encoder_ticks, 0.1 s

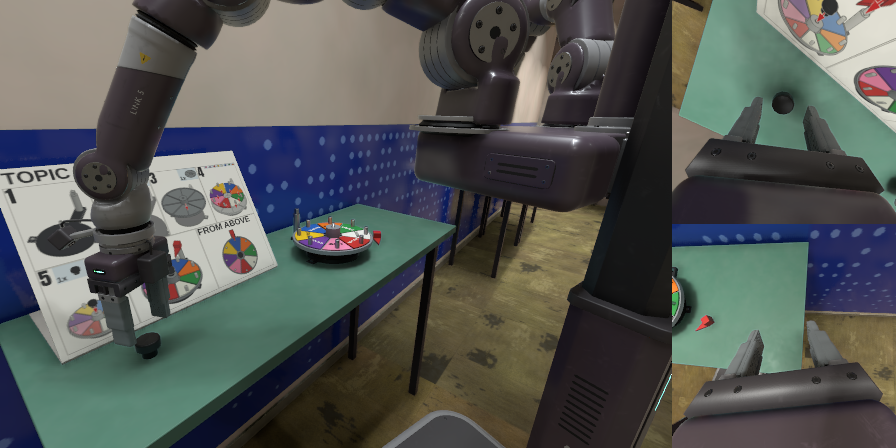R joints 33 25 49 85 89 33 34, 480 -314 186, 54 31 -79, 50 -87 0, 62. L joints 63 58 31 63 0 28 160, 268 589 58, 0 0 -100, 68 -73 0, 58. Torso joints 788. Base. Camera -227 594 361, 77 -55 -32, -57 -82 3
2423,2338,2608,3016,3066,2427,2434,62,2761,2709,2398,2768,2051,2366,3867,58,788,0,0,2048

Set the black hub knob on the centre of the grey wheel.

2423,2337,2608,3016,3066,2427,2434,62,2761,2715,2399,2765,2048,2359,3873,58,787,0,0,2048
